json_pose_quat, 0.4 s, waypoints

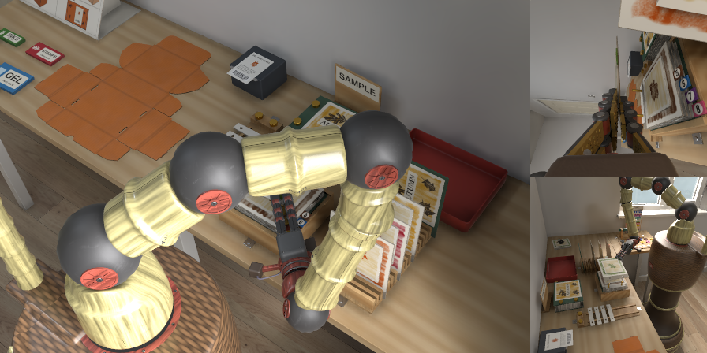R 443 -19 957, 69 72 -6, 5 -13 -99, 1. Base. Camera -253 -620 2075, 49 45 -75, 61 -79 -8
{"arm": {"position": [0.443, -0.019, 0.957], "rotation": [0.618, -0.692, 0.227, -0.296], "gripper": 0.001}, "base": [0.000, 0.000, 0.000]}

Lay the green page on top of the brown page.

{"arm": {"position": [0.442, -0.015, 0.928], "rotation": [0.617, -0.685, 0.258, -0.289], "gripper": 0.000}}
